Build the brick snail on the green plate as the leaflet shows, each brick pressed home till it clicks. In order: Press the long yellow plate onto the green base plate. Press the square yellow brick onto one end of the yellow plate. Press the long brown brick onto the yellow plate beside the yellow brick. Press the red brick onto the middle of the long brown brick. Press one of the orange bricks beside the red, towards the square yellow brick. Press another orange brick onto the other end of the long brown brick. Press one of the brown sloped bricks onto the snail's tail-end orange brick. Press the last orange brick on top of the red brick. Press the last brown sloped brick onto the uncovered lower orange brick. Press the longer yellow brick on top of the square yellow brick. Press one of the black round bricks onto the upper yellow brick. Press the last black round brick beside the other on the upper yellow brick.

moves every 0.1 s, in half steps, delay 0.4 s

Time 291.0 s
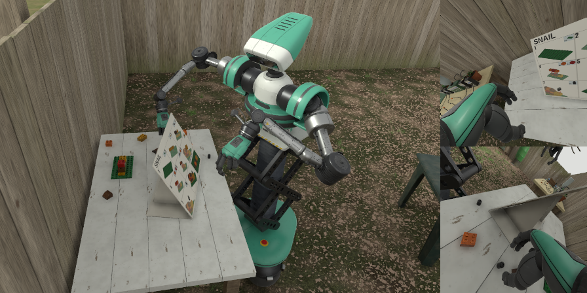C533 R453730615499600500547501412053t515512624i523580625m506581626r490540566l478539560e487643690 L520680490499600500578501563053t515487624i524419626m506419625r490460566l479461560e612670481

R542524516501476499500
R523522507500488500500
R509514502
hold
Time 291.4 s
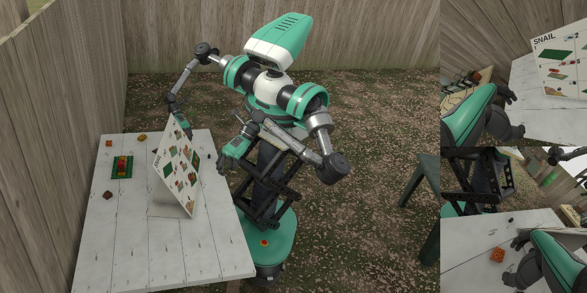C533 R471734621499600500574500432053t515512624i523580625m506581626r490540566l478539560e489640692 L520680490499600500578501563053t515487624i524419626m506419625r490460566l479461560e612670481

hold
hold
hold
R500506503t500506500i501495500m500494499
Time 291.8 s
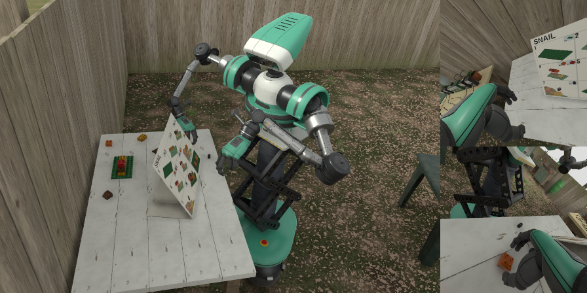C533 R474737622499600500577500436053t515512624i523580625m506581626r490540566l478539560e488640692 L520680490499600500578501563053t515487624i524419626m506419625r490460566l479461560e612670481

R502514504
R502522504501498499500i500495500m500495500
R500524503t500504500i500495500m500496500
R500520500500500500500t500503500i500495500m500496500
R500514500t500503500i500495500m500495500
R500508500t500503500i500495500m500496500
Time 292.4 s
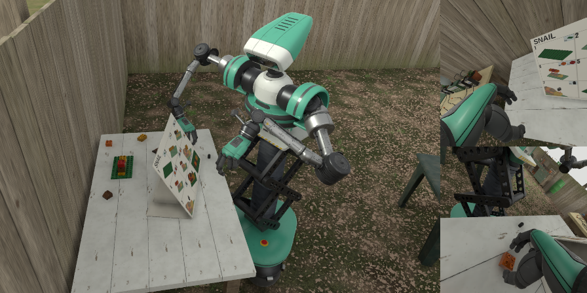C533 R474739623500600500577500437043t515518624i524576625m506575625r490540566l478539560e488642691 L520680490499600500578501563053t515487624i524419626m506419625r490460566l479461560e612670481

Rt500504500i500495500m500496500
Ri500495500m500495500
Rt500504500i500495500
Rt500499500i500499500m501500500
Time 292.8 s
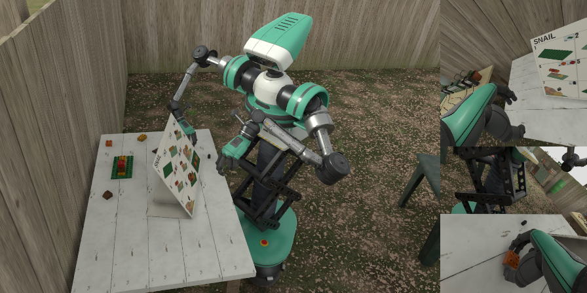C533 R474743623500600500577500437034t515521624i524570625m506570625r490540566l478539560e487644691 L520680490499600500578501563053t515487624i524419626m506419625r490460566l479461560e612670481

Rt501512497i499495498m500496498r500500499l501500499
Rt502524494i498490497m500491496r500500497l501500497
Rt503532489i498486495m499486494
R500496500t503529490i498485495r500500497
R500484500t503530490i498483495m499485495r500500497l500500498
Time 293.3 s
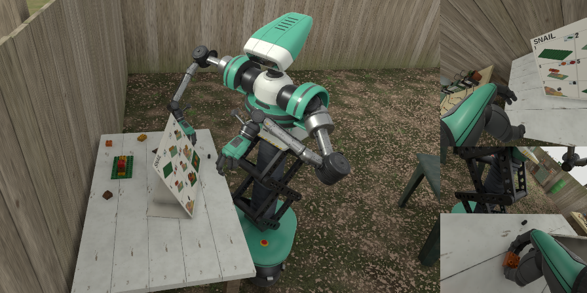C533 R474743623500600500577500437030t515522624i524566626m507567625r490540566l478539560e487644691 L520680490499600500578501563053t515487624i524419626m506419625r490460566l479461560e612670481

R497468500500502500500t503529490m499485494l500500498
R480458493500514500500r500500497l500501498
R461454484500528500500t503530489r500500497l501501498
R441468476500542500500
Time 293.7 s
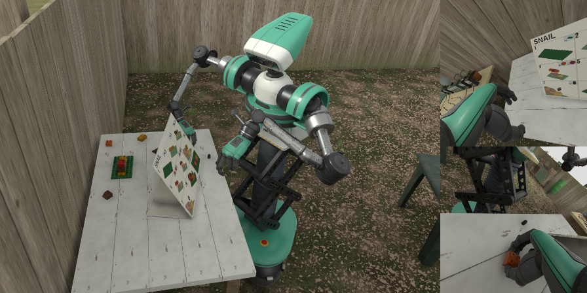C533 R474742623500600500577500437026t515526624i524566625m506567625r490540562l479539557e487643691 L520680490499600500578501563053t515487624i524419626m506419625r490460566l479461560e612670481

R427484470499552499500r500501498l500501498
R420494466499558499500
R419496468500558500500
R422496468499558501500r499501498l500501498
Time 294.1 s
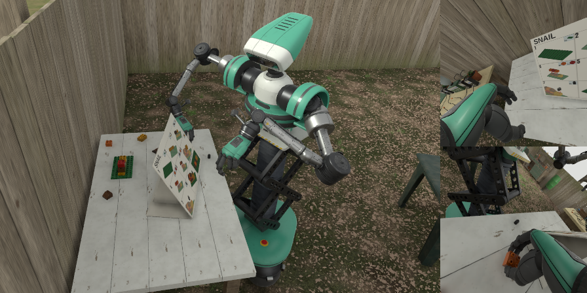C533 R468734620500600500568501427026t515525624i524565625m506566625r490540559l479540554e489640692 L520680490499600500578501563053t515487624i524419626m506419625r490460566l479461560e612670481

R423496466499558501500
R424496465499558501500
R425496460499556501500r500502499
R428494460500556500500
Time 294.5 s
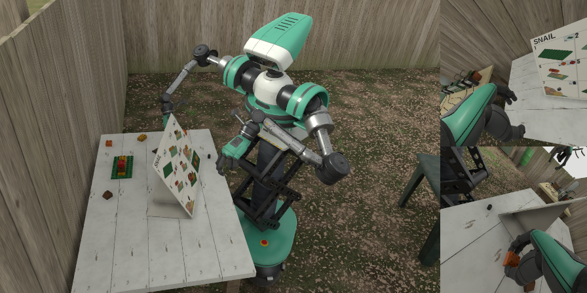C533 R451733614501600501533500406026t515525624i524565626m506566625r491541558l479541552e486644690 L520680490499600500578501563053t515487624i524419626m506419625r490460566l479461560e612670481

R430494459501558501500
R434492457501558501500
R435492456500558503500e479526473
R435492456499558501500e474530463
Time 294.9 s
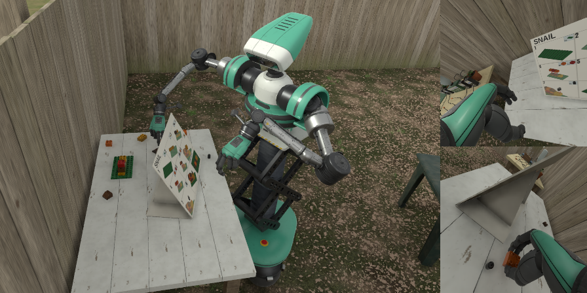C533 R436732606501600500492500400026t515525624i524565626m506566625r490542556l478542551e483650687 L520680490499600500578501563053t515487624i524419626m506419625r490460566l479461560e612670481

R435490453499556501500
R441492452501556501500
R443490449500558503500
R443488447500560503500
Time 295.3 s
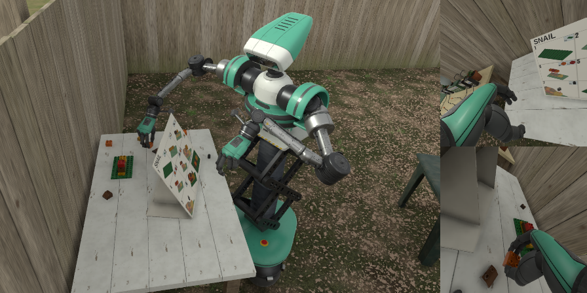C533 R421731597501600501452501412026t515525624i524565626m506566625r490543555l478542551e479656681 L520680490499600500578501563053t515487624i524419626m506419625r490460566l479461560e612670481

R446488446500558503500
R452490449501554501500
R459494453501548501500
R465504461501540501500
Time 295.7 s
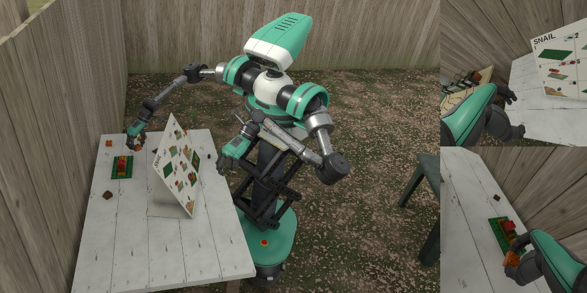C533 R409729587501600500420501439026t515525624i524565626m506566625r490543555l478542551e473665669 L520680490499600500578501563053t515487624i524419626m506419625r490460566l479461560e612670481

R473516470501532501500
R485522481501520501500
R492524491501510501500
Re498500493
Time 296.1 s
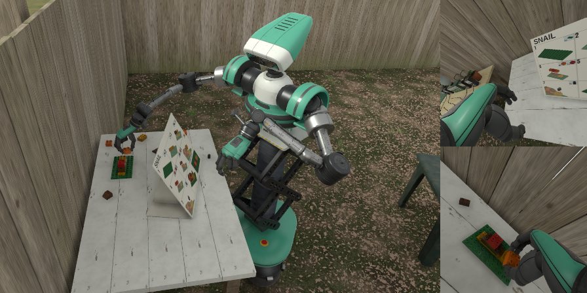C533 R399728576501600499404501472026t515525624i524565626m506566625r490543555l478542551e469671653 L520680490499600500578501563053t515487624i524419626m506419625r490460566l479461560e612670481

hold
hold
R500500500
hold
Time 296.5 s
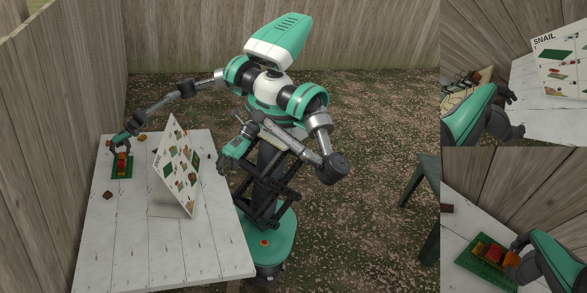C533 R396732573501600500401501485026t515525624i524565626m506566625r490543555l478542551e468673647 L520680490499600500578501563053t515487624i524419626m506419625r490460566l479461560e612670481

hold
hold
R502500491
R503502484499502501500
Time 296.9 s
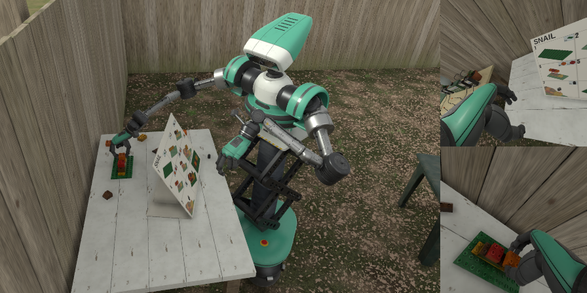C533 R396732573500600500401500485026t515525624i524565626m506566625r490543555l478542551e468673647 L520680490499600500578501563053t515487624i524419626m506419625r490460566l479461560e612670481

R502506486
R501508490
R501506496
R499506499
R499506501
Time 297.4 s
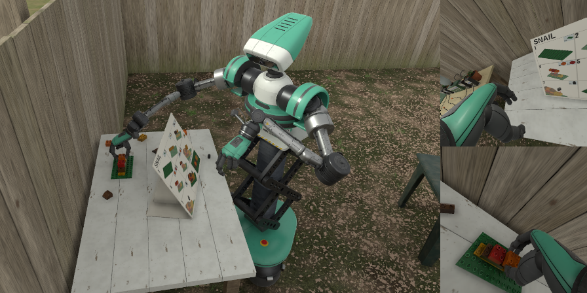C533 R396733571500600500401500486026t515525624i524565626m506566625r490543555l478542551e468674645 L520680490499600500578501563053t515487624i524419626m506419625r490460566l479461560e612670481

R499506501
R500508500503500500500
R500514500506500500500
R500518497510500501500
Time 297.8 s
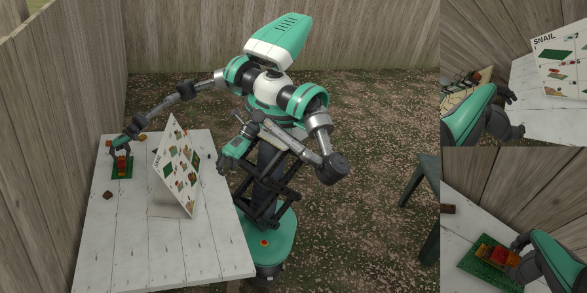C533 R396735570500600500401500486026t515525624i524565626m506566625r490543555l478542551e468674644 L520680490499600500578501563053t515487624i524419626m506419625r490460566l479461560e612670481

R501520496513500501500
R501516499510500501500
hold
hold
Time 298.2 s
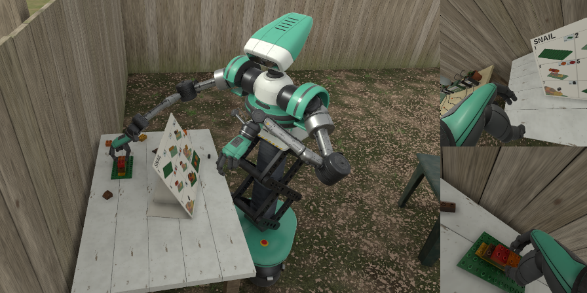C533 R396736570499600503401500486026t515525624i524565625m506566625r490543555l478542551e468675642 L520680490499600500578501563053t515487624i524419626m506419625r490460566l479461560e612670481

R501512501t502523493i498488496m500490496 L507494493500504500500
R501508501t501508498i499496499m500496499 L519486485500510500500
R503504500t500499500i500501500m500501500 L535476472501518499500
R503500500t500499500i500501500m500501500 L549468463501524499500
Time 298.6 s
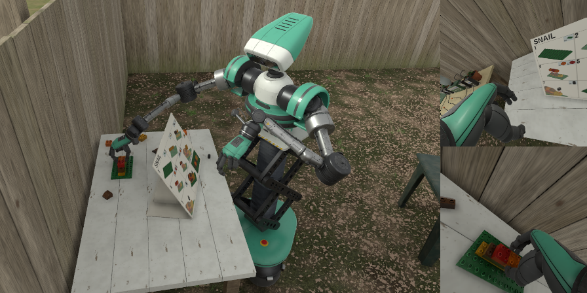C533 R396736570498600507401499486025t515525624i524565625m506566625r490543555l478542551e468675640 L520680490499600500578501563053t515487624i524419626m506419625r490460566l479461560e612670481

R503484500t500498500i500502500m500502500 L558462456500528500500
R500466500t500498500i500502500m500502500 L563460454501530501500
R499442501497500500500t500495500i500507500m500505500r500499501l500499501 L557464460501526501500
R500430503496500499500t500491500i500512500m500511500r500499502 L546470469500522500500
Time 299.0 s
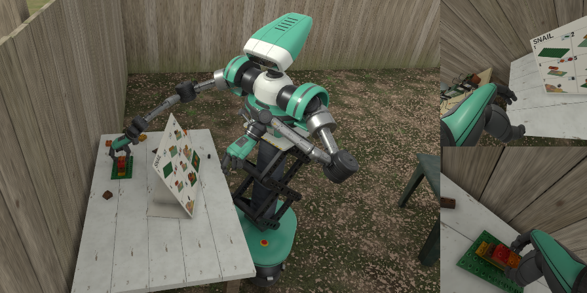C533 R396736570499600507401500486029t514523624i523567626m506568625r490543555l478542551e468675640 L527676485500600500585500553053t515487624i524419626m506419625r490460566l479461560e623665481

R500434503493500499500i500511500m500511500r500499505l501498505 L531478477500516500500
R499444501493500499500r500499504l500499504e495476517 L519484485500510500500
R499458501493500499500t501498500r500498506l501498506 L509492492
R500470500493500499500r500500504
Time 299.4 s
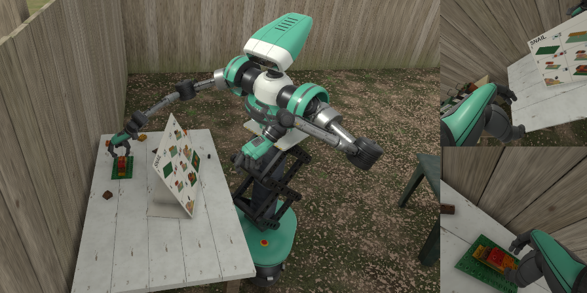C533 R396725570499600506401500486041t514518624i523574626m506573625r490542556l478541551e467672643 L539669477500600500593500536053t515487624i524419626m506419625r490460566l479461560e641650486

Rr500501503l501499504 L500502500501500499500
R500496500r500500502l500500502
hold
Rr500499501
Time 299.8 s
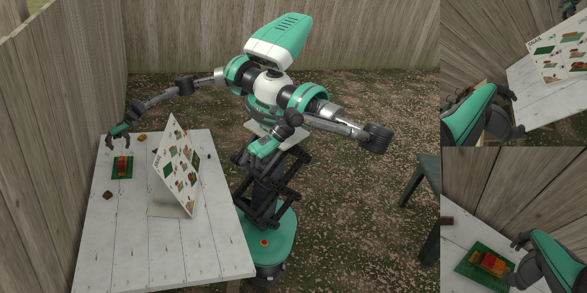C533 R396716570500600500401500486053t515513624i523580626m506581625r490541563l479539558e466668646 L541666475500600500595500531053t515487624i524419626m506419625r490460566l479461560e646640489

Rr500499501
B500500496
B500500489
B500501481
R499500502 B500501474
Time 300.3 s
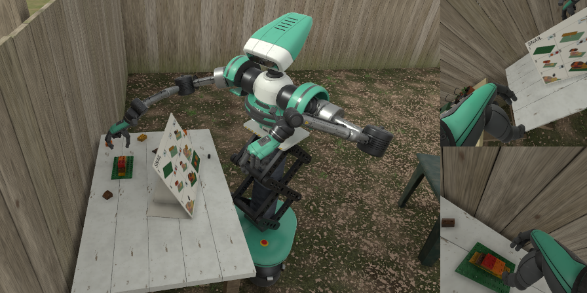C533 R396716570500600500401500486053t515513624i523580626m506581625r490541565l479539559e466668646 L541667475500600500595500531053t515487624i524419626m506419625r490460566l479461560e645643488

B500501466
B499502458
B499502451
B499502445
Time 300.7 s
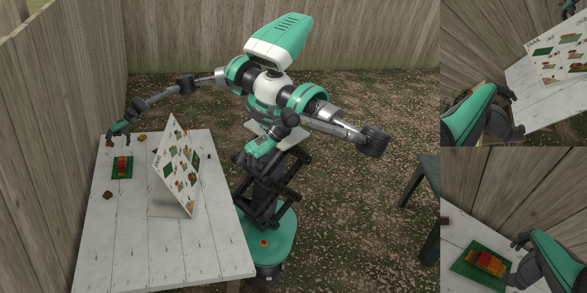C533 R395716577500600500401500490053t515513624i523580626m506581625r490540566l479539560e469668651 L536667476500600500596500528053t515487624i524419626m506419625r490460566l479461560e639643485

B500502439
B500503434
B500503429
B499503425
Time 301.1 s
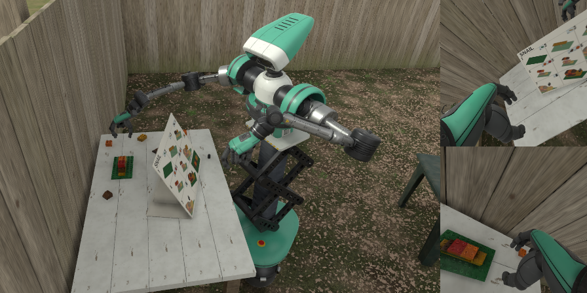C533 R394716600500600500400500503053t515513624i523580626m506581625r490540566l479539560e477668666 L521667482500600500599500515053t515487624i524419626m506419625r490460566l479461560e623643477

B499503421
B499503418
B500503416
B500504415
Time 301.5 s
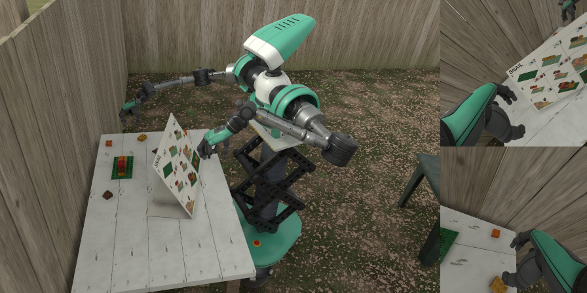C533 R398716636500600500403500522053t515513624i523580626m506581625r490540566l479539560e494668685 L500667495500600500600500495053t515487624i524419626m506419625r490460566l479461560e598643470

B500504414
B499503414
B499503414
B499503416
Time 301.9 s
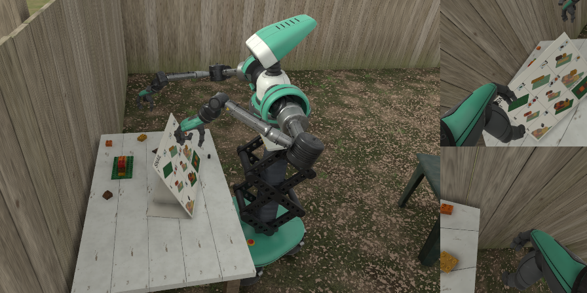C533 R414716678500600500411500545053t515513624i523580626m506581625r490540566l479539560e518668702 L478667517500600500596500471053t515487624i524419626m506419625r490460566l479461560e567643468

B500503419
B500503422
B500503425
B499503430
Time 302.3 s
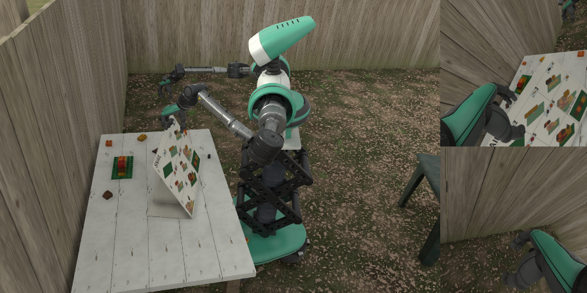C533 R439716716500600500425500566053t515513624i523580626m506581625r490540566l479539560e547668713 L462667544500600500586500448053t515487624i524419626m506419625r490460566l479461560e535643474

L502498499 B499503435
B499503440
B500502446
B500501453
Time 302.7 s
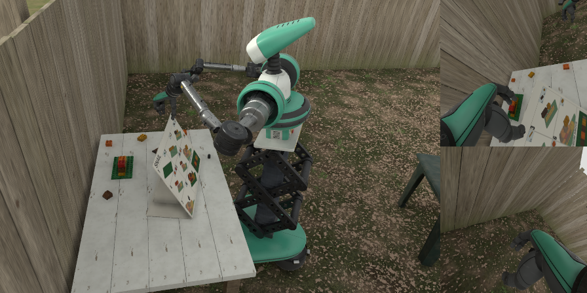C533 R470716744500600500442500581053t515513624i523580626m506581625r490540566l479539560e573668717 L452667571500600500572500430053t515487624i524419626m506419625r490460566l479461560e510643486

B500501460
B500502468
B500501475
B500501483
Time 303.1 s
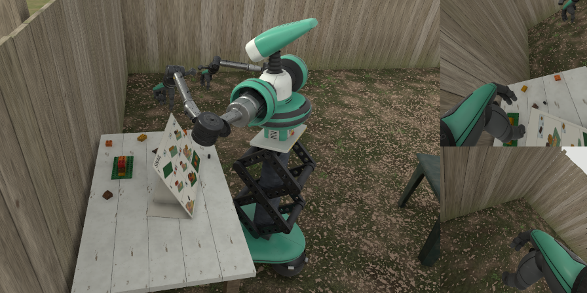C533 R497716759500600500457500590053t515513624i523580626m506581625r490540566l479539560e593668715 L450667592500600500559500419053t515487624i524419626m506419625r490460566l479461560e493643498

B499500491
B500501494
B500501486
B501504471
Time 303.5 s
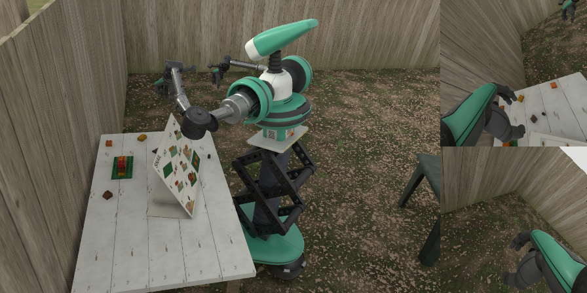C533 R512716766500600500465500594053t515513624i523580626m506581625r490540566l479539560e602668714 L450667603500600500551500414053t515487624i524419626m506419625r490460566l479461560e486643505

B501505456
B501507444
B501508435
B501509428
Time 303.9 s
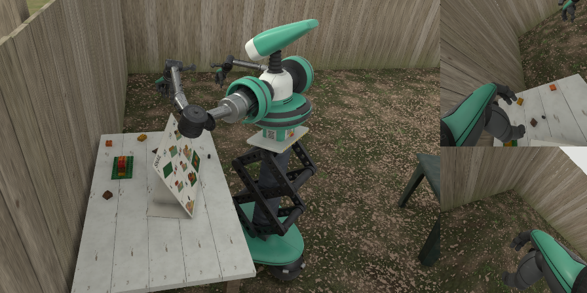C533 R518716768500600500468500595053t515513624i523580626m506581625r490540566l479539560e607668712 L451667607500600500548500412053t515487624i524419626m506419625r490460566l479461560e481642509

B502509426
B502509427
B502508432
B501507439
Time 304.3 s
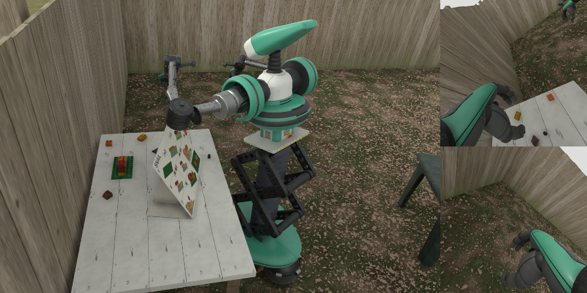C533 R546716774500600500485500599053t515513624i523580626m506581625r490540566l479539560e626668703 L453667627500600500533500405053t515487624i524419626m506419625r490460566l479461560e465642527

B501506451
B500505464
B500503480
hold
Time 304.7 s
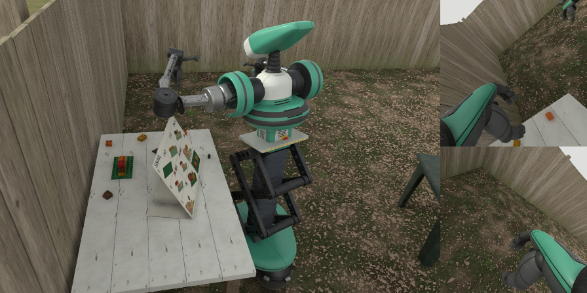C533 R581716775500600500506500600053t515513624i523580626m506581625r490540566l479539560e644668690 L459667651500600500512500401053t515487624i524419626m506419625r490460566l479461560e451643549

hold
hold
hold
hold
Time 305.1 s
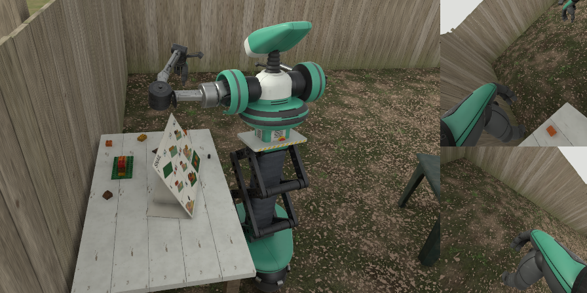C533 R597716773500600500515500599053t515513624i523580626m506581625r490540566l479539560e650668684 L464667661500600500503500400053t515487624i524419626m506419625r490460566l479461560e447643557

L487508494
L473516487499500502500
L453528478500498504500
L437540470502496505500
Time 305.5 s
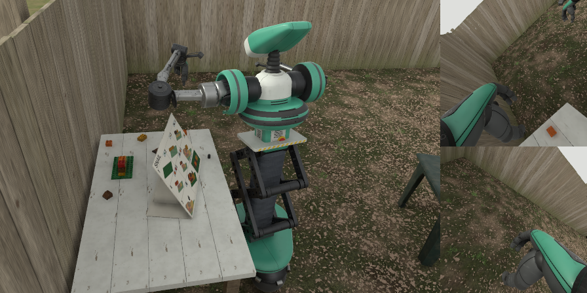C533 R596716773500600500515500599053t515513624i523580626m506581625r490540566l479539560e650668684 L464667661500600500503500400053t515487624i524419626m506419625r490460566l479461560e448642557

L419552461501496507500
L408558456498496508500
L402562456498496508500
L400564455500496509500
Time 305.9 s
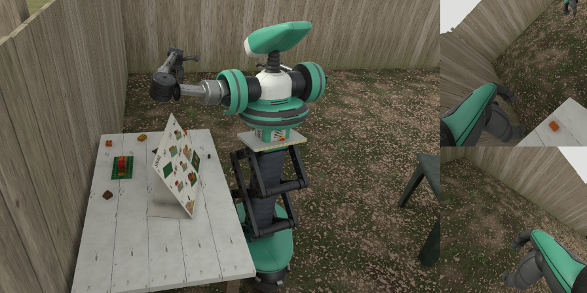C533 R597716773500600500514500599053t515513624i523580626m506581625r490540566l479539560e650668684 L455672657498600500505500400053t515487624i524419626m506419625r490460566l479461560e453627548

L401566453500496509500
L402564454498496508500
L402564454498496508500
L402564456498496508500
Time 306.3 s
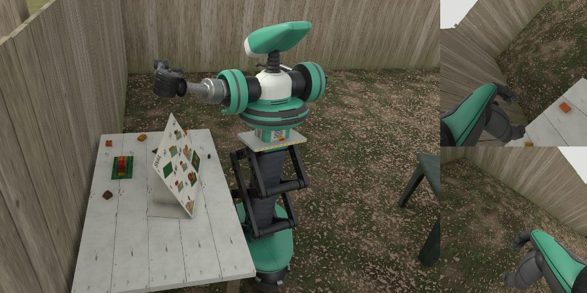C533 R596716773500600500514500599053t515513624i523580626m506581625r490540566l479539560e650668684 L435685648493600499507500400053t515487624i524419626m506419625r490460566l479461560e457623543

L402564456500496509500
L402564454499496511500
L402564454498496510500
L402564454498496508500
